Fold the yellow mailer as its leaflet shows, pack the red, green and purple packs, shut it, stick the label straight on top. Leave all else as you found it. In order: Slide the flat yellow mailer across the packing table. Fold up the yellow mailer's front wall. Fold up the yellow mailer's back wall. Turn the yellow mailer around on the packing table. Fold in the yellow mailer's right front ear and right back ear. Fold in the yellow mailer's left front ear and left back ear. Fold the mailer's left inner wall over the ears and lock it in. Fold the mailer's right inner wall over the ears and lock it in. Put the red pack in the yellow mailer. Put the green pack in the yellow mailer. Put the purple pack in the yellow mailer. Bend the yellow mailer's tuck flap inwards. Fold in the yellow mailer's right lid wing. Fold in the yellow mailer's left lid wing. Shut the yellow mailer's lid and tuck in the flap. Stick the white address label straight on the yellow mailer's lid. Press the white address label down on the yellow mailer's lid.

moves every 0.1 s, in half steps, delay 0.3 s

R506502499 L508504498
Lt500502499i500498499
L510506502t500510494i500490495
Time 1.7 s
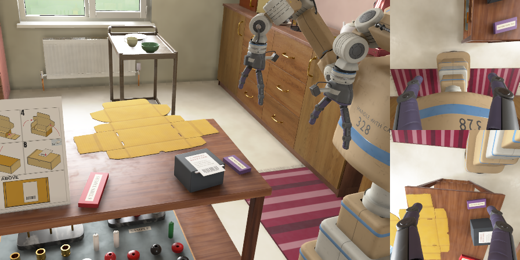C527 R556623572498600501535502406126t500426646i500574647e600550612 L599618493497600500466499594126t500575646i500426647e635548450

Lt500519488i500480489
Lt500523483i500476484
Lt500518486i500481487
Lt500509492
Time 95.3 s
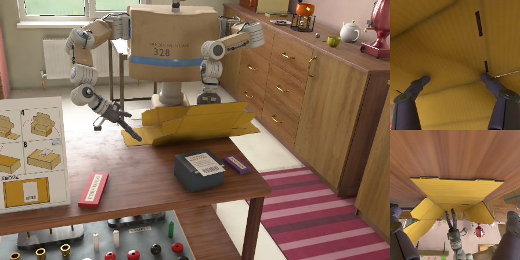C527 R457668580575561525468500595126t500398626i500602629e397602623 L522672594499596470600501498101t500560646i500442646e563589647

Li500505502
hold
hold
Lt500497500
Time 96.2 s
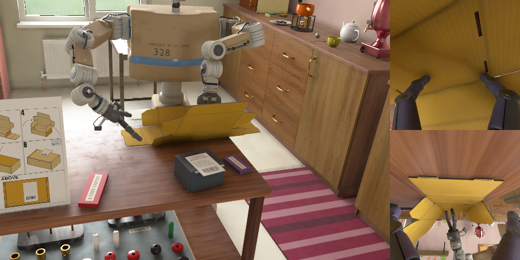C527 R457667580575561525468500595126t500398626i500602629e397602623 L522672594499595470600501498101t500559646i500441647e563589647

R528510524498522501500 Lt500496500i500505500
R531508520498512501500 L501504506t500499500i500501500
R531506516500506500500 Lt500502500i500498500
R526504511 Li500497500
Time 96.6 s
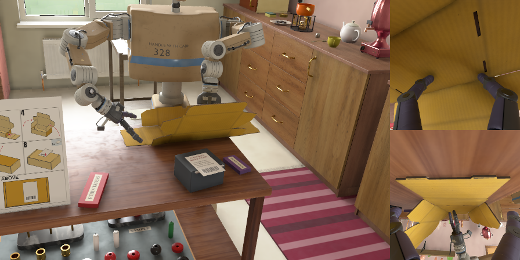C527 R459670582577561519477500597126t500398626i500602629e391603625 L522672594499595470600501498087t500554647i500449647e563589647

R520502494 Lt500504500i500496500
R519500479500498500500 Li500495500
R518500468500496500500
R516498469498494501500 Lt500502500i500495500
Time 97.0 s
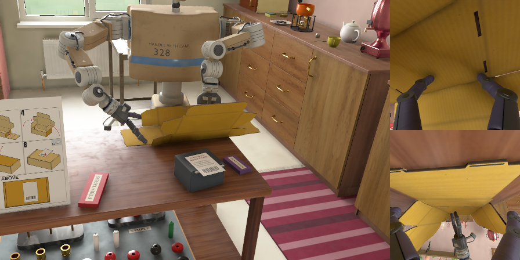C527 R465672584578562514483500598126t500398626i500602629e387605626 L522672594499595470600501498087t500553647i500450647e563589647

R514496484498490501500
R512496496498488501500 Lt500503500i500495500
R511496503500484500500
R509496504500482500500 Li500494500
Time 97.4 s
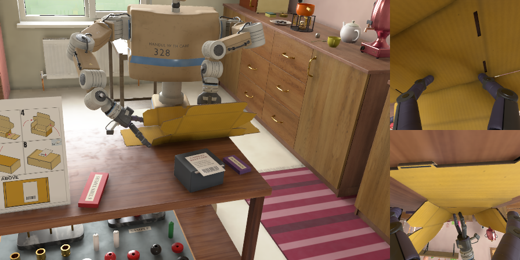C527 R469672578577562517479500598126t500398626i500602629e397606623 L522672594498595470600501498089t500555647i500449647e563589647

R507496505
hold
hold
hold
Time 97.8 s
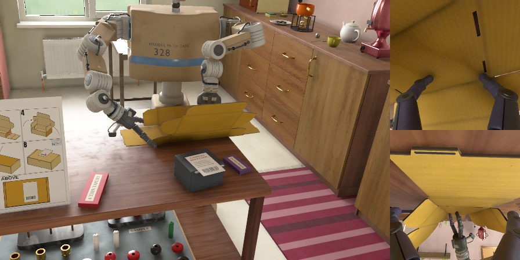C527 R470672578575562525468500595126t500398626i500602629e408607621 L522672594498595470600501498091t500556647i500448647e563589647

R497494511t500507506i500492505 L500506504
R490492521t500512510i500487508 L500508504
R488490524500498500500t500512509i500488507 L500510504
R490492523500498500500t500501500i500489507 L502512504
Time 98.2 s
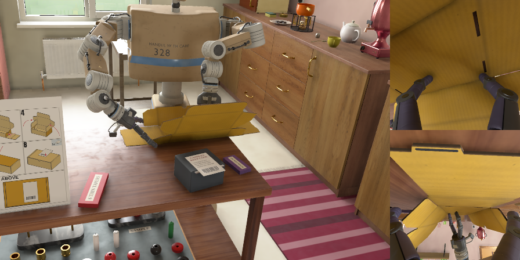C527 R470672578575562525468500595126t500398626i500602629e409607621 L522672594499595470600501498092t500556647i500447647e563589647

R494492519t500497497i500488508 L502514504
R497492515i500488508 L502516504
R498492510i500488507
R501494506t500499499i500488504
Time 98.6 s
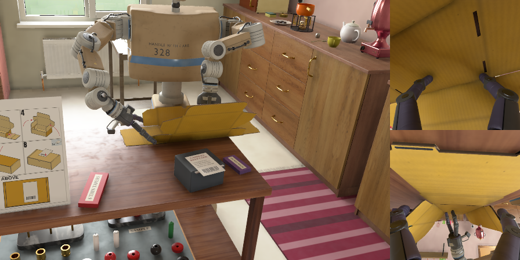C527 R468671582575562526467500594126t500407633i500587638e403605622 L522672594498595470600501498092t500557646i500447647e563589647

R504494503i500488503
R505494502i500501500
R506494504t500502502i500500501
R506492504t500505504i500494503
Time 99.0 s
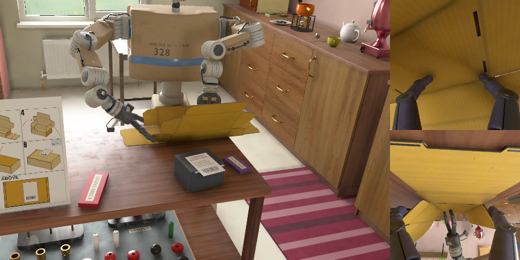C527 R468670584574562526467500594126t500404631i500573646e400604622 L522672594499595470600501498093t500557646i500447647e563589647

R506492504t500506504i500488504
R507494505
R509496504t500508505i500490503
R510498506
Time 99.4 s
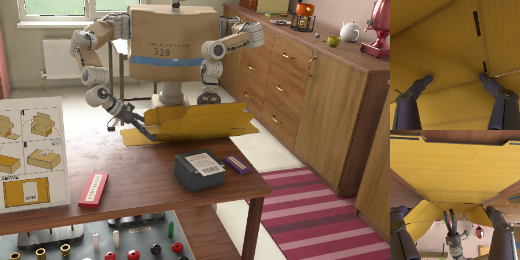C527 R468669584575562526468500595126t500407633i500570648e400603622 L522672594499595470600501498093t500557646i500447647e563589647

R511498508t500507505
R511498508t500506504i500495501
Rt500506504i500496500
Rt500510506i500492499
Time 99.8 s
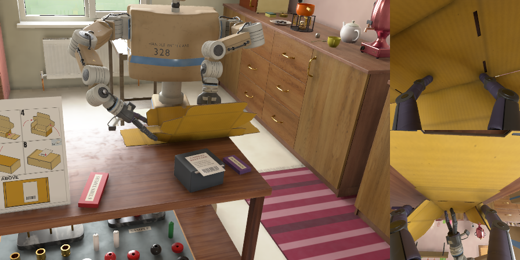C527 R469668584575561525468500595126t500412636i500562650e400603622 L522672594499595470600501498093t500557646i500448647e563589647

Rt500515509i500488498
Rt500516509i500486498
Rt500514507i500487498
Rt500510504i500488498
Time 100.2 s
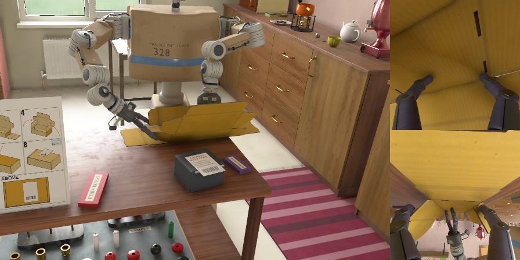C527 R470668584575561524469501595126t500414638i500558650e399603623 L522672594499595470600501498093t500557646i500448647e563589647

R500500504t500510504i500485499
R496498502t500508503i500487499
R496498500t500510501i500483497
Rt500513498i500492498
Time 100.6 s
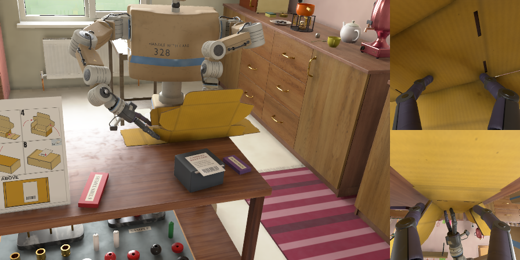C527 R470668584575562525468500595098t500430647i500544648e400603622 L522672594499595470600501498093t500557646i500448647e563589647

R499498503t500514498i500496499
Rt500512498i500499500
Rt500509499
Rt500500499i500526501
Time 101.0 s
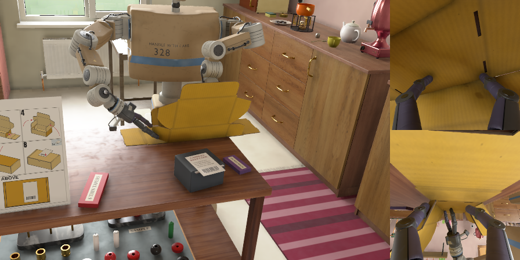C527 R469669584574562526467500594072t500440649i500528645e401603622 L522672594498595470600501498093t500557646i500447647e563589647

Rt500496499i500527501
Rt500495499
hold
Rt500499500 L501498502500500500500
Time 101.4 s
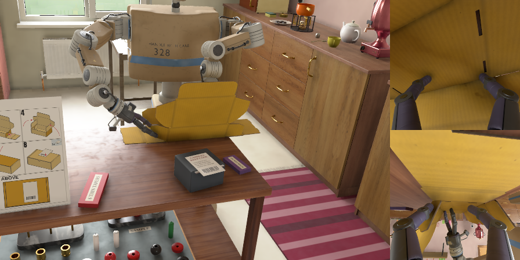C527 R469669584574562526467500594076t500447646i500540647e401603622 L522672594499595470600500497095t500556646i500444646e563589647

hold
hold
Rt500501500
hold
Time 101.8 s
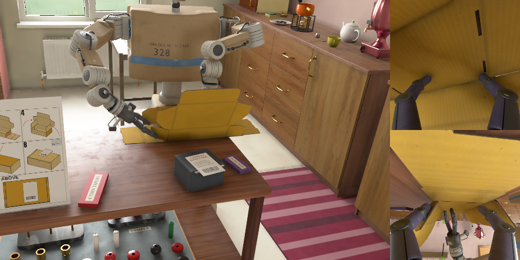C527 R469669584574562526467500594095t500443646i500554646e400603622 L522672594499595470600500497095t500556647i500444647e563589647

Rt500502500
L503502505
L504510507
L505516509
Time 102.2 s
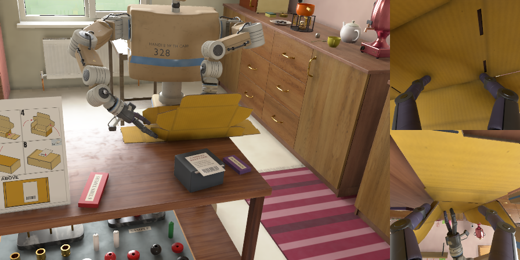C527 R469669584574562526467500594095t500443646i500554646e400603622 L522672594499595470600501497098t500557647i500443647e563589647

Rt500501500 L505516509503498501500
R502498504 L504516507
hold
Rt500502501
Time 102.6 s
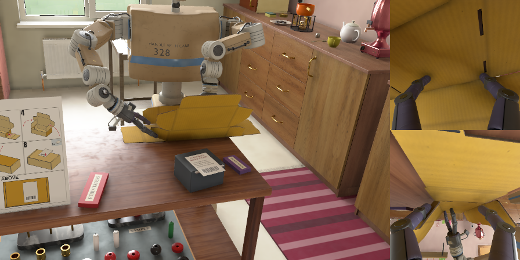C527 R469669584574562526467500594094t500444646i500554646e400603622 L522672594499595469600501497098t500558646i500443646e563589647

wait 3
R501498502
hold
hold
R513498507t500501500
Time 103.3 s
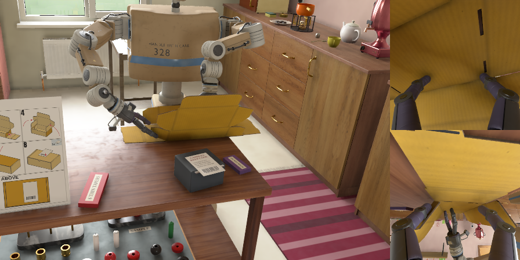C527 R469669584574562526467500594093t500445646i500554646e400603622 L522672594499595470600501498098t500558646i500443646e563590647

R526498511
R538500517
R543500518
R549500522
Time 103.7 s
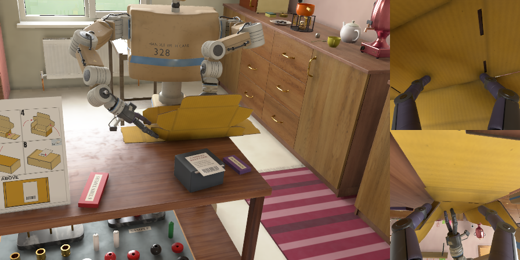C527 R470669584574562526467500595093t500445646i500554646e401603622 L522672594499595470600501498098t500558646i500443646e563590647

R557498523
R563500526t500499500
R563502526
R552508523
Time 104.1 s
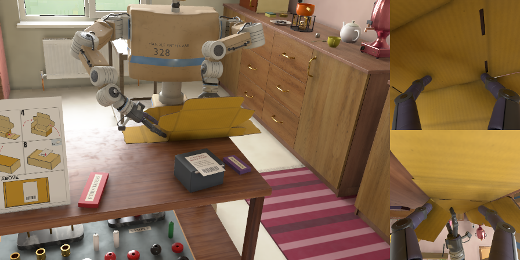C527 R478669587575562525468500595093t500445646i500554646e402604622 L523672594499595470600501499098t500560646i500445646e564590647

R543512518
R530510514t500498499
R515506508
Rt500496499
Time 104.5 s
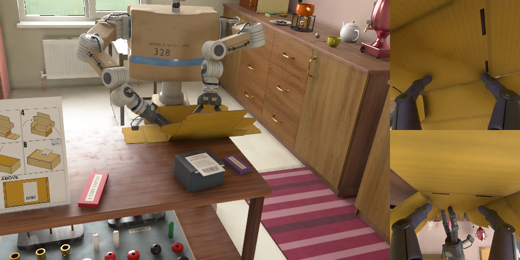C527 R490671591574562526467500594092t500446646i500554646e407606622 L523672594499595470600501499098t500561646i500446646e563590647

Rt500495500
R495494498
R483488493t500494500
R463486485
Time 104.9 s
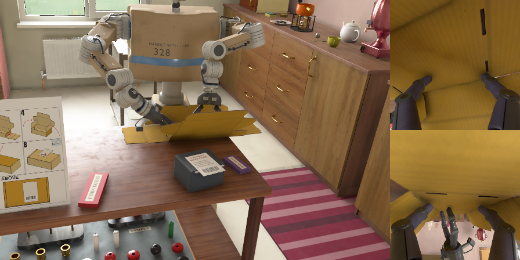C527 R492672593574562526467500594091t500447646i500554646e409607621 L523672594499595470600501499098t500561646i500446646e563590647

R447486480
R439486477
R440488479
R443490482
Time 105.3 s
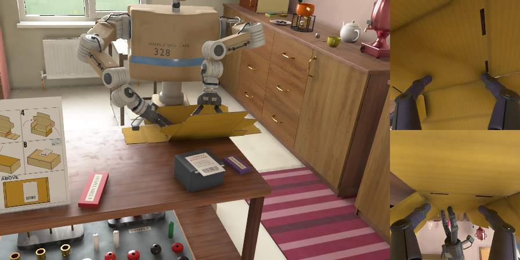C527 R487670591574562526467500594095t500443646i500554646e407606622 L523672594499595470600501499098t500560646i500445646e563590647

R449492484t500502500
R469492491t500503500
R488496499
hold
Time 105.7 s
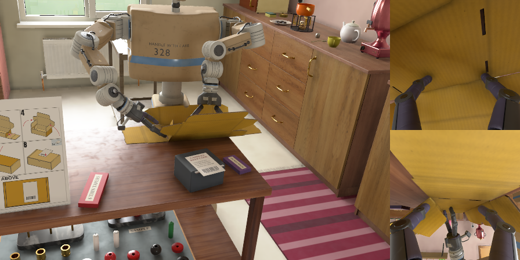C527 R475668586575562526467500595097t500441646i500555646e402604622 L523672594499595470600501499098t500560646i500446646e563590647

hold
hold
hold
R461474495490504507500
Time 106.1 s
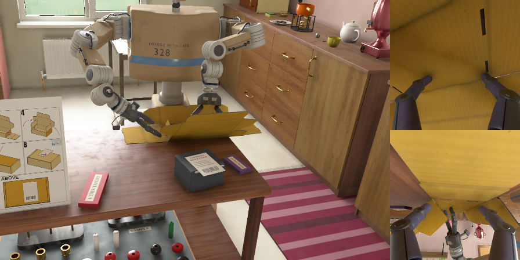C527 R472668585574562526467500594094t500444646i500555646e401603622 L523672594499595470600501499098t500560646i500445646e563590647

R425452494480506515500
R422454515473508521500
R449476549470508525500
R462486583468508525500
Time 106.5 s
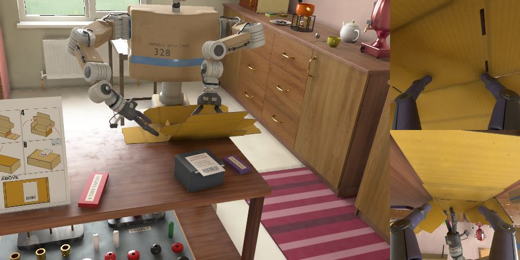C527 R470667585574563524468501595094t500444646i500555646e398601623 L523672594499595470600501499098t500560646i500445646e563590647

R462490610468506525500
R464500622469506523500e421478561
R472508620473504521500e443488547
R480522609480504517500e464500530
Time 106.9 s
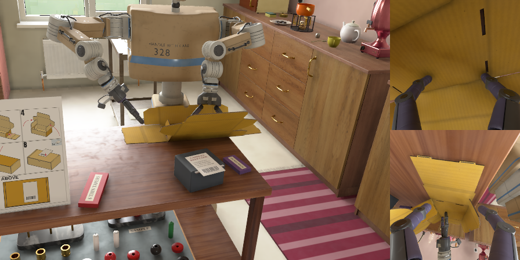C527 R455661595561579501473519594094t500444646i500555646e377591632 L522672594499595470600501499098t500560646i500445646e564590647

R488534590487502514500e483510511
R511534564493502508500e515506486
R540524542497500504500
R554510522
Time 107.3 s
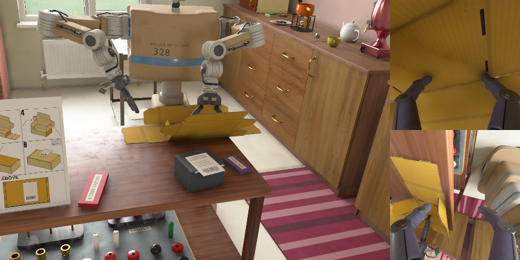C527 R449664617550585484474533591094t500444646i500555646e364589642 L522672594499595470600501499098t500560646i500445646e563590647

R554498508
R546486490
R543476474
R544474468
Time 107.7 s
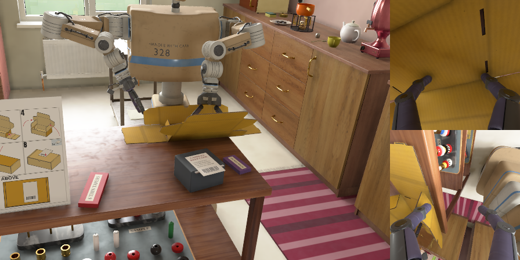C527 R455669624548586481473534590094t500444646i500555646e370589637 L522672594499595470600501499098t500560646i500445646e563590647

R552476478
R555484494
R556490509
R552498523
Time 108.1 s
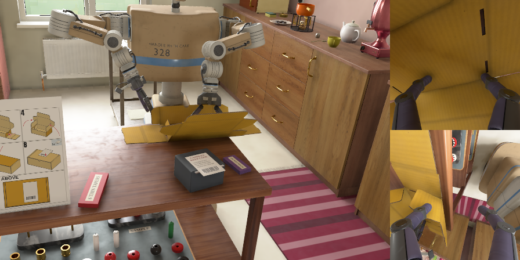C527 R465665619548586482473534590093t500445646i500555646e379586632 L522672594499595470600501499098t500560646i500445646e563590647

R550500531t500498501
R540504534e552492487
R528510537
R518514536
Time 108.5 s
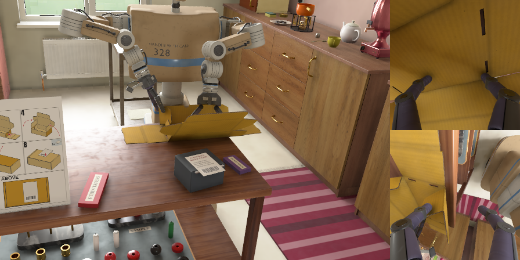C527 R474664620548586482473534590093t500446646i500555646e391584627 L522672594499595470600501499098t500560646i500445646e563590647

R512516532
R507510521t500501500
hold
Rt500502499
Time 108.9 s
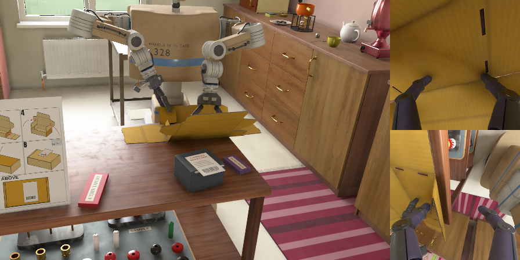C527 R481666628548586482473534590095t500443647i500555646e400583625 L522672594499595470600501499098t500560646i500445646e563590647

hold
R498492487
R493484470
R487478457
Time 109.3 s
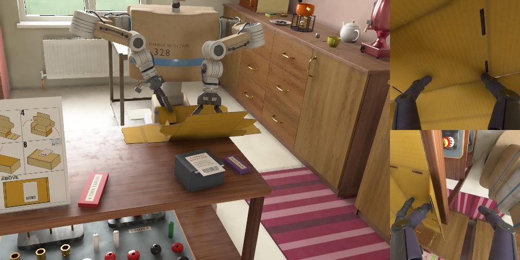C527 R481667629548586482473534590095t500443646i500555646e402584624 L522672594498595470600501499098t500560646i500445646e563590647

R478480457
R470484464
R463490472
R460494480
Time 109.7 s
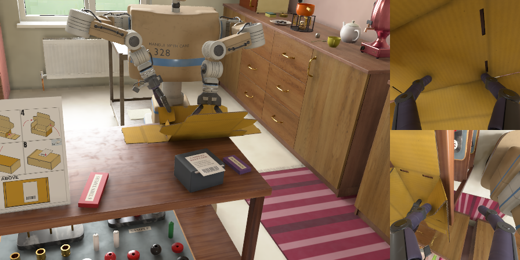C527 R479664623548586482473534590094t500445645i500555646e398584625 L523672594499595470600501499098t500560646i500445646e563590647

R462498488
R467496497
R476492506
R481474516
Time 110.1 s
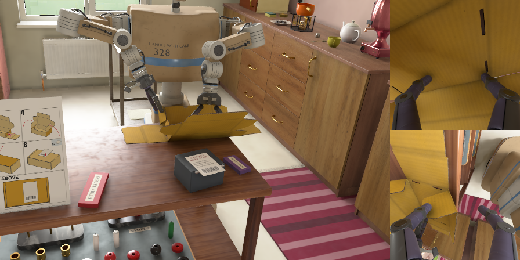C527 R472663618548586482473534590093t500445645i500555646e388584628 L522672594499595470600501499098t500560646i500445646e563590647

R484454526e483464520
R488458524
hold
R502494504
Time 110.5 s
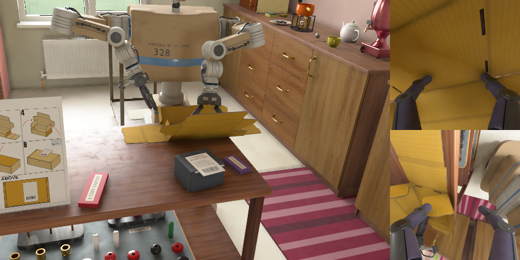C527 R467660619548586482473534590093t500445646i500555646e382584631 L522672594499595470600501499098t500560646i500445646e563590647

hold
Rt500498500i500502500
R501476488509498486500t500486500i500514500
R499448471524494468500t500477498i500526496
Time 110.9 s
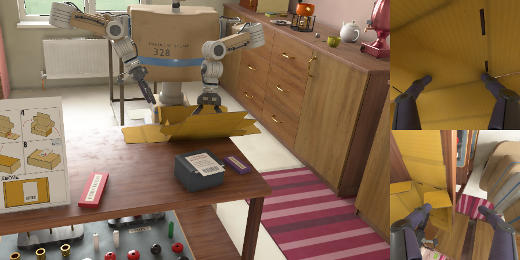C527 R465656621548586482473534590093t500445646i500555646e380579633 L522672594498595470600501499098t500560646i500445646e563590647

R503444453533490451500t500469490i500534488
R514468443536488448500t500473486i500529486
R529488433537490445500t500485489i500518489
R541498427535490446500t500492493
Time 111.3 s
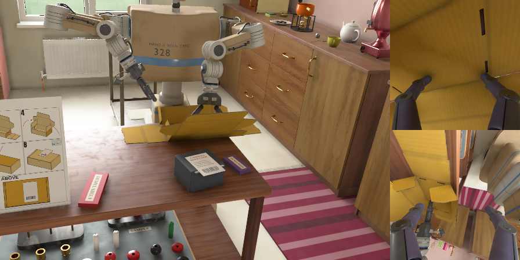C527 R466649618560579492475528593126t500426645i500574645e373582637 L523672594499595470600501499098t500560646i500445646e563590647

R545502430533490450500
R547506438531492455500
R552512448526494459500
R559522456524494463500
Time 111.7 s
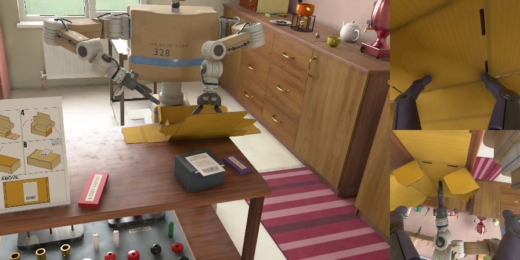C527 R472646604585551515475513596126t500404631i500596632e371595636 L522672594498595470600501499098t500560646i500445646e564590647

R548530471519496472500
R530530484511500483500
R515528494504502491500
R506526499
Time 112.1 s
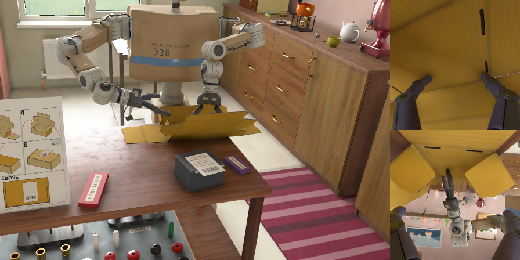C527 R483649594594522527471502596126t500403630i500597632e386611628 L522672594499595470600501499098t500560646i500445646e564590647

R503524501
R504518503
R504510503
R501504502500500500500
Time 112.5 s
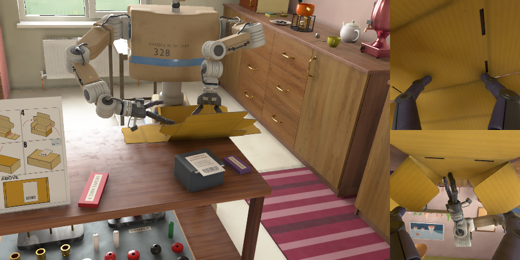C527 R485654592595516528472501596126t500403630i500597632e393619627 L522672594499595470600501499098t500560646i500445646e563590647

R501502502
hold
hold
R500502500t500505503i500493505
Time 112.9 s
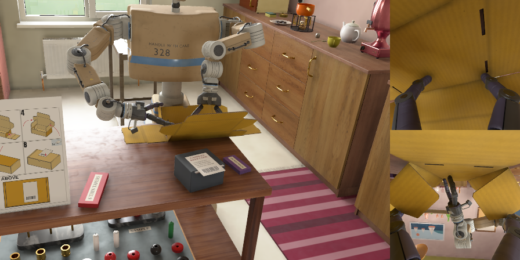C527 R485657592595515528472500596126t500403630i500597632e394620627 L522672594499595470600501499098t500560646i500445646e563590647

R497502499t500509506i500486509
R496504500t500511507i500481511
R496504500i500485508
R496506500t500512507i500481507
R494506501t500511507i500484506
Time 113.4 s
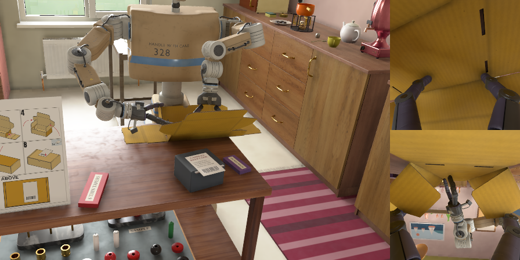C527 R485657592595515528472500596126t500408633i500591636e394620627 L522672594499595470600501499098t500560646i500445646e563590647

R494506501i500487505
R494506501t500518509i500479508
R495506503t500518508i500481507
R493506504501500502500t500517507i500483506
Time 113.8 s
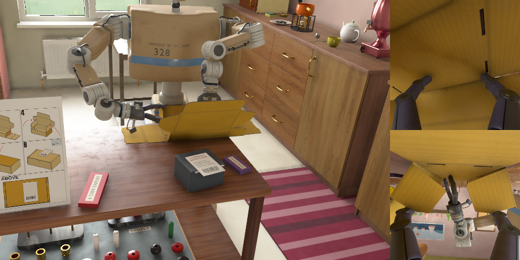C527 R484656591595515528472500596126t500419641i500573644e394620627 L522672594499595470600501499098t500560646i500445646e563590647

Rt500512504i500488503
R496506505t500510501i500489500
R497506504i500492500
R497504504t500506499i500493499
